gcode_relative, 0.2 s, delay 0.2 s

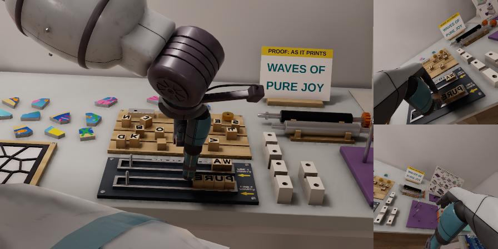R 774 -385 313, 0 0 -100, 100 0 0, 119, tips 21 -14 152, 30 130 154, 6 130 155. L 724 -17 57, 1 0 -100, -90 -43 -1, 7, tips 21 -39 153, 24 -76 155, 9 -56 78. Camera 26 -273 502, 84 32 -45, 37 -93 5

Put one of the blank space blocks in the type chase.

T1 G91 G1 X-0.1 Y-0.1 Z0.0
T2 G91 G1 X-0.5 Y0.1 Z-2.0 A0.0 B0.0 C-0.3 S0.0
